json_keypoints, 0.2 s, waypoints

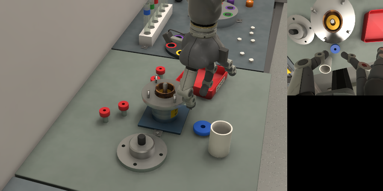R 454 -75 116, 1 -1 -100, -33 -94 0, 38, tips 0 -32 176, 30 124 157, 0 29 178, -30 124 157. Camera 325 706 711, 26 -75 -61, -95 -31 -2
{"arm": {"points": [453.3, -74.1, 235.7, 463.5, -47.5, 115.6, 444.4, -102.2, 115.9], "thumb": [0.0, -32.4, 175.7], "index": [30.3, 124.2, 157.2], "middle": [0.0, 28.8, 178.0], "ring": [-30.3, 124.4, 157.0]}}

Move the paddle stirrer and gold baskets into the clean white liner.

{"arm": {"points": [523.6, -90.8, 277.7, 526.2, -72.1, 157.7, 521.5, -109.5, 157.7], "thumb": [0.0, -22.5, 175.2], "index": [30.3, 123.9, 157.3], "middle": [0.0, 17.9, 177.1], "ring": [-30.3, 124.0, 157.3]}}
